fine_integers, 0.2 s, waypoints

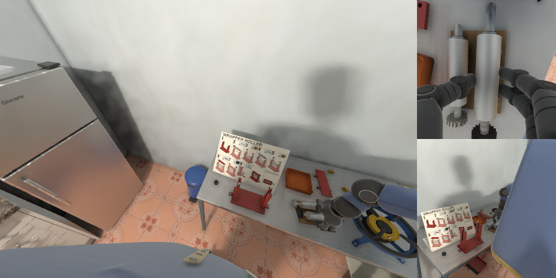R 581 -425 64, 23 -15 -96, -95 -23 -19, 32, tips 0 -27 175, 15 28 178, -15 28 178. Camera 133 22 877, 66 28 -70, 38 -92 -1
58050,-42499,6426,-24021,19319,-4263,3229,0,-2698,17543,1517,2758,17761,-1517,2803,17765

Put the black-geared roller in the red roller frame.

58016,-42339,11991,-23823,19490,-4452,1730,0,330,16183,1517,215,16865,-1517,212,16846
